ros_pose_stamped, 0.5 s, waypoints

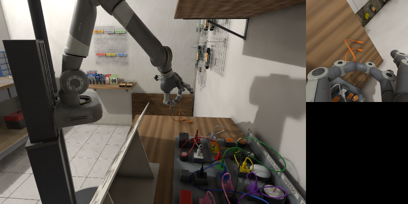R 552 -113 1024, 45 19 -87, 83 27 49, 0, tips 0 -14 158, 30 95 176, 0 4 161, -30 95 176. Base. Camera 87 -882 1336, 37 87 -34, 92 -39 0
pose: {position: {x: 0.5524, y: -0.1128, z: 1.0240}, orientation: {x: 0.565, y: 0.785, z: 0.215, w: 0.132}}
gripper: {position: 0.0000}
thumb: {thumb_x: 0.0000, thumb_y: -0.0143, thumb_z: 0.1582}
index: {index_x: 0.0303, index_y: 0.0947, index_z: 0.1759}
middle: {middle_x: 0.0000, middle_y: 0.0043, middle_z: 0.1612}
ring: {ring_x: -0.0303, ring_y: 0.0951, ring_z: 0.1760}
base: {forward: 0.0000, left: 0.0000, turn_left: 0.000}

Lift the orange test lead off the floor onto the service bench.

pose: {position: {x: 0.4609, y: -0.1414, z: 0.9355}, orientation: {x: 0.585, y: 0.803, z: 0.101, w: 0.052}}
thumb: {thumb_x: 0.0000, thumb_y: -0.0066, thumb_z: 0.1540}
middle: {middle_x: 0.0000, middle_y: -0.0086, middle_z: 0.1529}
